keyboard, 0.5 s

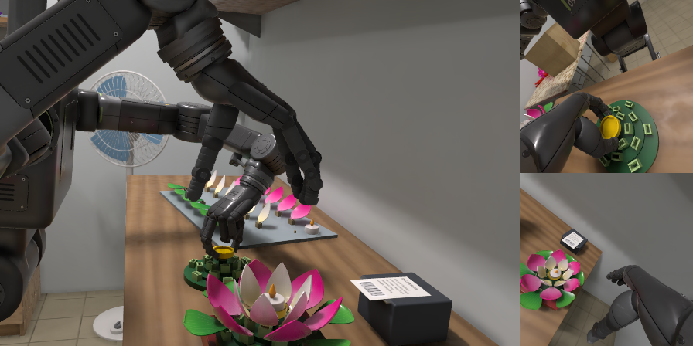R -3 123 494, 0 100 0, 97 0 25, 96, tips 15 -12 123, 21 106 124, 4 106 125, -13 107 122, -28 104 102. L -53 362 937, 0 100 0, 77 0 64, 38, tips 16 -19 124, 24 -72 125, 6 -72 125, -10 -42 56, -22 -42 51. Base. Camera 425, 1 21 98, 100 -6 0

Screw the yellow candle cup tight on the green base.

L> a1 e56 x15
